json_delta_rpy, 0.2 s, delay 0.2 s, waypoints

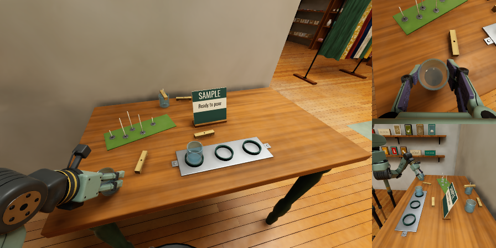R 522 172 885, 59 -18 -79, -30 -95 0, 57. Base. Camera 240 -14 1289, 77 -13 -63, -17 -99 0

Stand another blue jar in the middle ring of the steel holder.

{"arm": {"position": {"x": 0.3, "y": -0.4, "z": 5.4}, "rotation": {"roll": -0.1, "pitch": 0.1, "yaw": 0.5}, "grip": 0.40}, "base": {"forward": -0.7, "left": 0.3, "turn_left": 0.0}}
